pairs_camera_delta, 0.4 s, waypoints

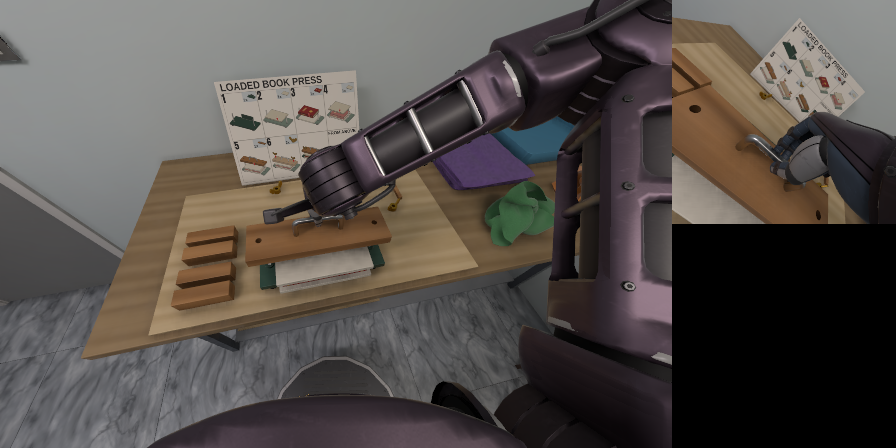R -38 -12 445, 0 61 79, -24 -77 59, 7, tips 12 29 104, 19 48 105, 5 48 106, -9 36 47, -18 35 43. Base. Camera 529, 0 -61 -80

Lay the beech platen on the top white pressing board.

position x=-1 y=+11 z=+14 grip=-7 thumb thumb_x=+1 thumb_y=+20 thumb_z=-8 index index_x=-2 index_y=-10 index_z=-4 middle middle_x=-1 middle_y=-11 middle_z=-5 ring ring_x=+0 ring_y=-1 ring_z=+1 little little_x=+0 little_y=+0 little_z=+0 | base forward=+0 left=+0 turn_left=+0.0
